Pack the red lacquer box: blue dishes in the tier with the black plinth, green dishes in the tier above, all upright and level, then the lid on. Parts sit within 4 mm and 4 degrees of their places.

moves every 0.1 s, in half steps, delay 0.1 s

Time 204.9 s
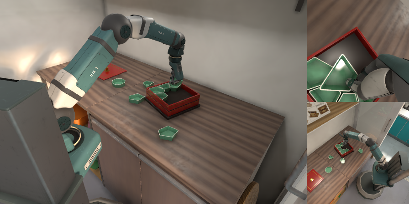C534 R524627487458580543552560440000t533551619i520550623m505540564e469542418

R545526514498544499500
R518534507501518498500
R502524501
R499508502
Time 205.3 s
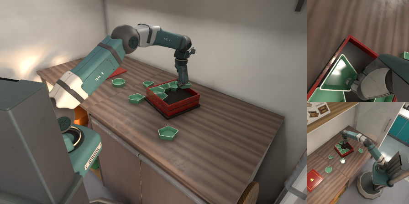C534 R535632491475581554528559424000t533552619i520550623m505540564e475552422

hold
hold
R500514503501502498500
R502528504t496506497i500496498
R500536503501502498500
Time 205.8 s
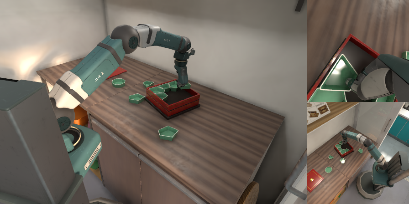C534 R535634491477580555528559425000t533552619i520550623m505540564e475552422

R499534502
R497530500
R497522503t495506498
R497512503
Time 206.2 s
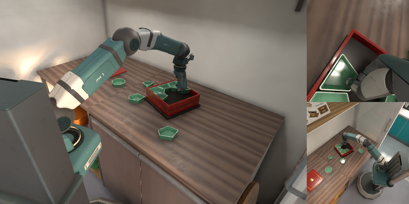C534 R535641492477580555528560425000t533551619i520550622m505540564e475554423

hold
hold
hold
Rt502495502i500499500
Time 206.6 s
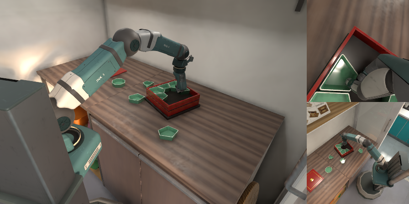C534 R534642492477580555528560425000t533551619i520550622m505540564e475555424

Ri500499500
Rt502495502i500500499
Rt501495502
Rt502496501i500501500
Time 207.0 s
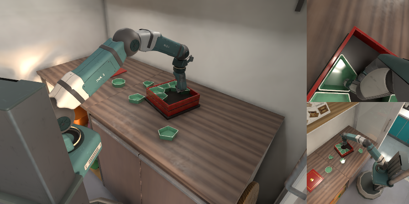C534 R534642492477580555528560425000t536547621i520550622m505540564e475555424

Rt502498500i500500501
Rt502500500
Rt502501499
Rt503501499
hold
Rt502501500
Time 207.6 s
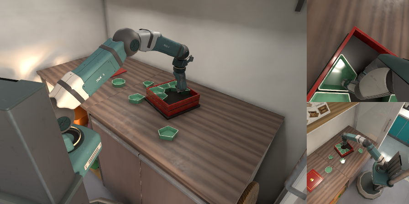C534 R534642492478580555528560425000t541545621i519550623m505540564e475555424

Rt502501500
Rt506501499
R498500499
R497496497t503500499
R497474497t499500500
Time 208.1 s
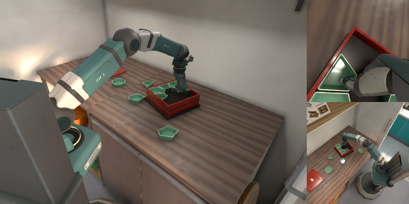C534 R534642492477580555528560425000t547546620i519550623m505540564e475555424

R495452493t497499500
R485440464500502500500t496499501
R472446430500506500500t496499501
R458464400500510500500
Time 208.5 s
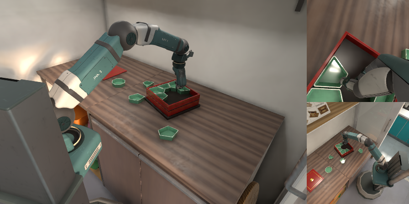C534 R532633487478580556527560425000t543545620i519550623m505540564e473548420

R449486383500512500500
R447498376500514500500t499500500
R446500373499514502500
R446500373499516502500
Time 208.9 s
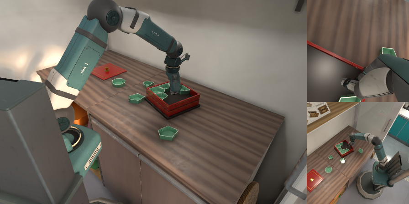C534 R522630463485580558521560423000t541545621i519550623m505540564e463530405

R444500373499518502500
R445500375499518502500
R445504375499520502500
R448514377500522500500
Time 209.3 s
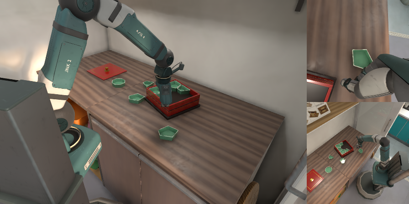C534 R511630437492580560511560421000t541545621i519550623m505540564e451518390

R452528388500524500500
R467560426499516502500
R484586466499508502500
R496580492
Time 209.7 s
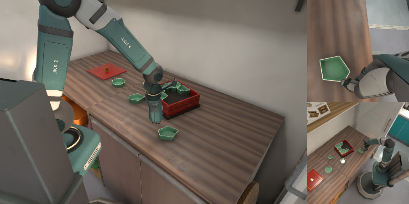C534 R503638418500580560500560420000t541545621i519550623m505540564e444514381

R500554497
R497526497
hold
hold
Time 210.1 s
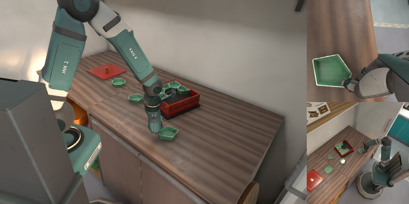C534 R503648417501580560500560420000t541545621i519550623m505540564e453518385

hold
R502516501
R502532501
R500538500
R501532498
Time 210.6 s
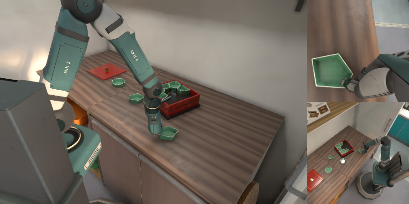C534 R503652417501580560500560420000t541545621i519550623m505540564e455519387

R500520497
R500508500
hold
hold
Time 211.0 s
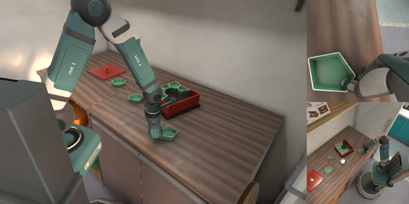C534 R503656417501580560500560420000t541545621i519550623m505540564e459521388

Rt490508498i501497499
hold
Rt490509497i501498499
Rt491510496
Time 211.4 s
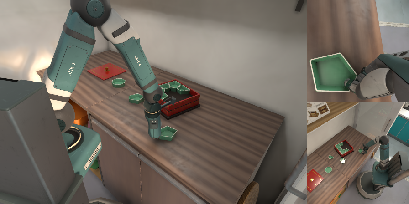C534 R503656417501580560500560420000t535549620i520549622m505540564e459521388

Rt491511495
Rt491512494i500496498
hold
Rt493509496i500496498
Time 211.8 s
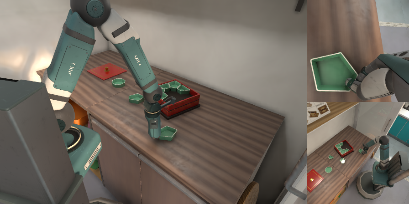C534 R503656417501580560500560420000t534551619i521550622m505540564e459521388

hold
hold
R500476500
R500448500
R500412500
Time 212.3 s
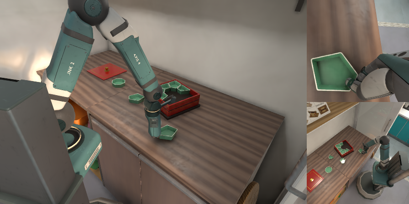C534 R503653417501580560500560420000t534551619i521550622m505540564e457520388

R503390505
R516390531499502502500
R532408562499506502500
R547444593499510502500
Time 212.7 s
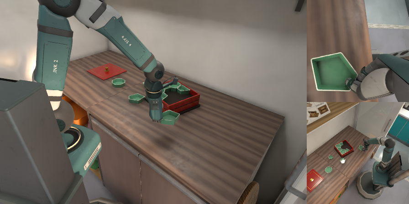C534 R505632421501580560498560420000t534551619i521550622m505540564e444514381

R555478613500512500500
R560496622500516500500
R562500623500518500500
R560500622500520500500
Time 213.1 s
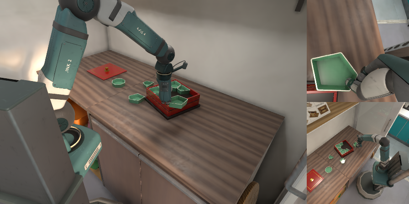C534 R517627444506580559490559420000t534551619i521550622m505540564e451518391

R560500622500522500500
R562500623501524498500
R560502622501524498500
R555508610501524498500
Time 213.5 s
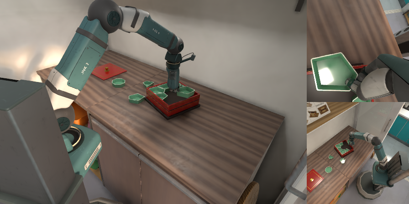C534 R530627470515581557477559422000t534551619i521550622m505540564e463530406

R544514591501520498500
R528524554501512498500
R511532522
R503522503
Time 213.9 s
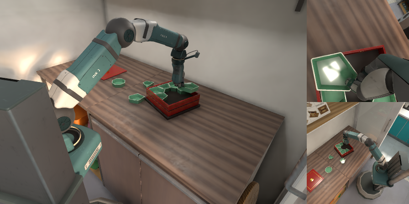C534 R537630486522581554468558425000t534551619i521550622m505540564e471545419

R500510497
hold
hold
R502510501500504500500
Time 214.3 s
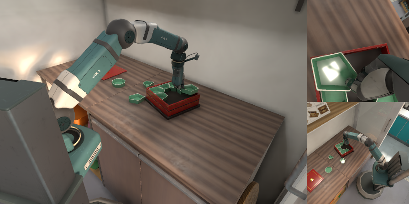C534 R537633485522581554468559425000t534551619i521550622m505540564e472547420

R502522504499506502500t496505498i500497499
R502528504
R500526503500502500500
R498526499
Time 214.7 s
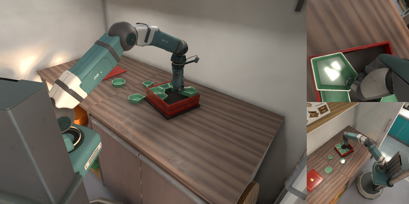C534 R538637486523581553466558426000t535551619i521550622m505540564e473549421

R498526499
R498522499
R496514499
R496506499
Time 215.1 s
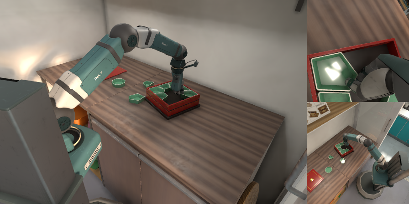C534 R538642486523581553466558426000t535551619i521550622m505540564e474550422

hold
R500500500
hold
Rt502495502i500499500
Ri500499500
Rt502495502i500501500
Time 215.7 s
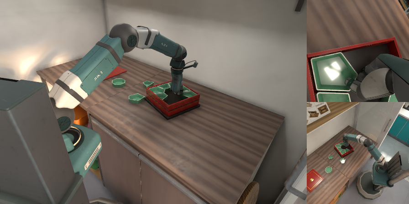C534 R537643486523581553466558426000t536550619i521550622m505540564e474550422

Rt501495502i500501500
Rt502496501
Rt502499500
Rt503501499
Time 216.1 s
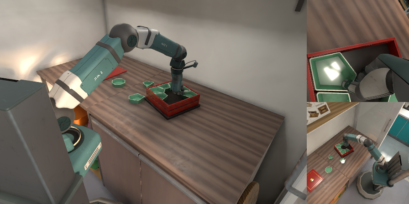C534 R537643486523581553466558426000t539543621i521550622m505540564e473550422

hold
Rt503501499
hold
Rt503501499
hold
Rt503501499
R500496500t503500499
R497476500
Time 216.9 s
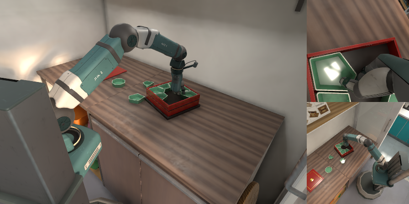C534 R537643486523581553466558426000t545545620i521550622m505540564e473550422

R492452504500494500500
R463438516500470500500
R429444532502442501500t498500501
R401464548502418501500t496500501
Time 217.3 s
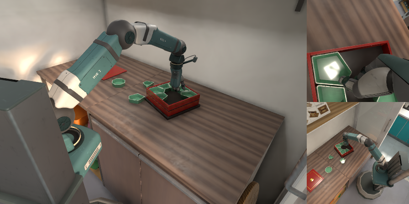C534 R534634487519581555472558424000t547545619i521550622m505540564e471546421

R389486556502402501500t495500501
R386498559502394501500
R386500559502394501500
R388500561502394501500
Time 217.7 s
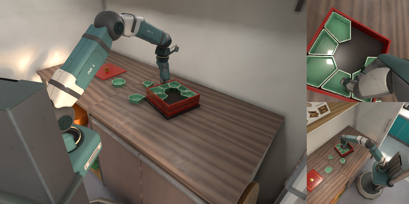C534 R510630498480581556525559423000t542545620i521550622m505540564e461540423

R388500563502392501500
R391500566503392500500
R390500567503392500500
R392500569503392500500
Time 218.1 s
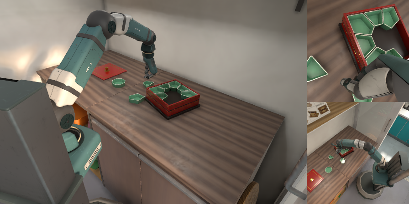C534 R485630510446580526571560463000t542545620i521550622m505540564e453542429

R391502573503392500500
R392510574503394500500
R400526568500402500500
R432560548500432500500
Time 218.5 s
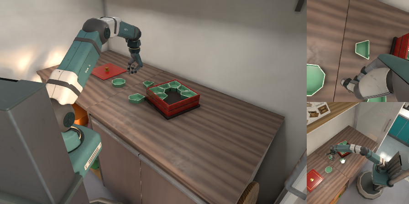C534 R462630523443580482576560524000t542545620i521550622m505540564e445552440

R468586523503468500500
R492580506503490500500
R500556500
R502528501
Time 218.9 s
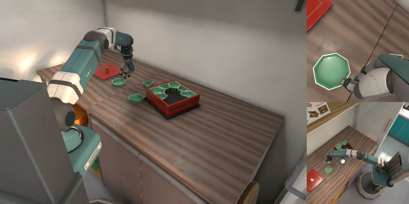C534 R453645529452580464564560547000t542545620i521550622m505540564e442564447

R503510500
hold
hold
R500514500t499500501
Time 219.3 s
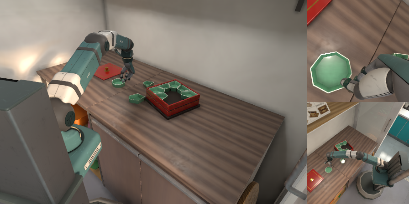C534 R453648529452580465564560548000t542545620i521550622m505540564e442565448

R500530500
R500538500t499500500
R500532500
R501520498
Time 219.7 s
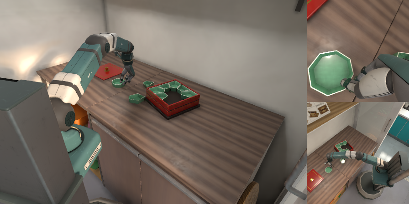C534 R453653529452580465564560547000t541545621i521550622m505540564e442567448

hold
hold
R500500500t500501500
Rt489505500i500497499
Rt489513496
